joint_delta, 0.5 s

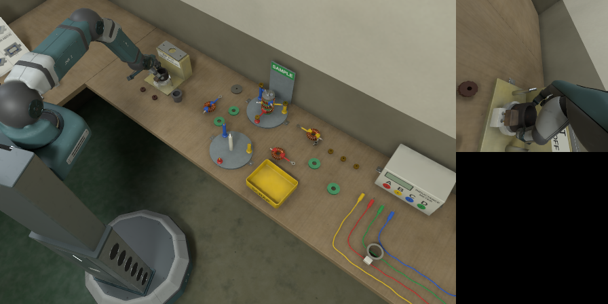R joints -1 88 69 -20 -36, 707 0 65, 20 -36 -91, 87 48 0, 31, tips 15 15 124, 15 77 125, 6 44 64. Torso joints 937. Base. Camera -320 -703 1279, 49 19 -85, 29 -95 -5

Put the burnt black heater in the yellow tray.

R511387625488499485t502534492i504467491m500501499 B500500500
